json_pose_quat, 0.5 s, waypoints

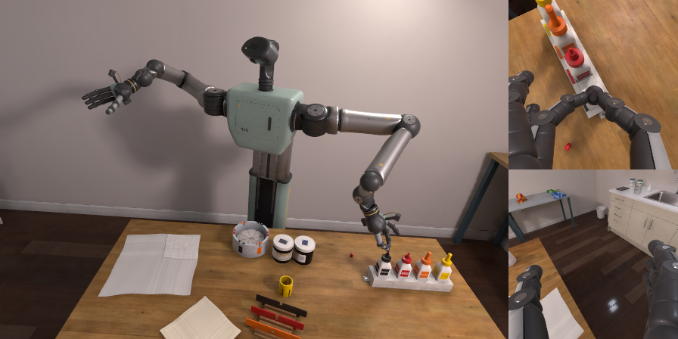R 437 -557 609, 92 -22 -34, -22 -97 3, 126, tips 0 -75 145, 23 74 147, 0 74 147, -23 74 147. L 232 622 191, 4 58 -82, 98 -18 -7, 7, tips 0 13 144, 23 -78 145, 0 -12 146, -23 -78 145. Base. Camera 1278 462 1007, -81 -33 -49, -40 92 5
{"right": {"position": [0.437, -0.557, 0.609], "rotation": [0.076, 0.813, -0.082, 0.571], "gripper": 0.126, "thumb": [0.000, -0.075, 0.145], "index": [0.023, 0.074, 0.147], "middle": [0.000, 0.074, 0.147], "ring": [-0.023, 0.074, 0.147]}, "left": {"position": [0.232, 0.622, 0.191], "rotation": [0.220, -0.738, -0.602, -0.209], "gripper": 0.007, "thumb": [0.000, 0.013, 0.144], "index": [0.023, -0.078, 0.145], "middle": [0.000, -0.012, 0.146], "ring": [-0.023, -0.078, 0.145]}, "base": [0.000, 0.000, 0.000]}

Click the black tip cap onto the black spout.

{"right": {"position": [0.436, -0.557, 0.609], "rotation": [0.076, 0.813, -0.083, 0.571]}, "left": {"position": [0.232, 0.627, 0.183], "rotation": [0.219, -0.739, -0.602, -0.209], "gripper": 0.000, "thumb": [0.000, 0.004, 0.141], "middle": [0.000, 0.003, 0.139]}}
